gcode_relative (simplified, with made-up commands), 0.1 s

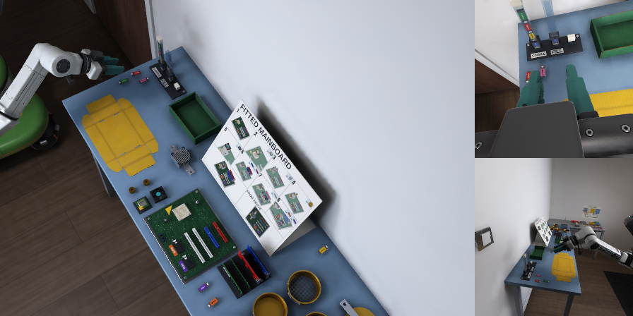R 639 525 1018, -4 80 -60, 100 5 0, 31. Base. Camera 1762 240 2425, -39 29 -88, 51 86 6

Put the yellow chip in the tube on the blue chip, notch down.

M100 (base) 2.7 -1.5 0.1
